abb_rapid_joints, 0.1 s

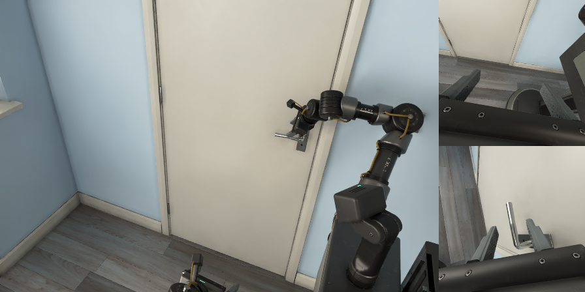R joints 22 133 -4 116 -71 9 -72, 369 -631 1086, 47 -44 -76, -1 -87 50, 52. L joints 82 41 -46 129 -66 24 -82, 398 70 983, -10 -82 -57, -99 10 3, 110. Torso joints 538. Camera 193 608 1841, 30 -76 -58, -92 -39 4
T_ROB_R: MoveAbsJ [21.8,133.0,-4.3,116.0,-71.1,8.7,-71.9], vmax, fine, tool0;
T_ROB_R: g_MoveTo 51.8;
T_ROB_L: MoveAbsJ [81.5,41.1,-46.0,128.6,-65.9,23.8,-82.4], vmax, fine, tool0;
T_ROB_L: g_MoveTo 110.0;
Set_torso [538.3];

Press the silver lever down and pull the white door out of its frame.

T_ROB_R: MoveAbsJ [21.7,132.9,-4.3,116.1,-71.0,8.6,-71.8], vmax, fine, tool0;
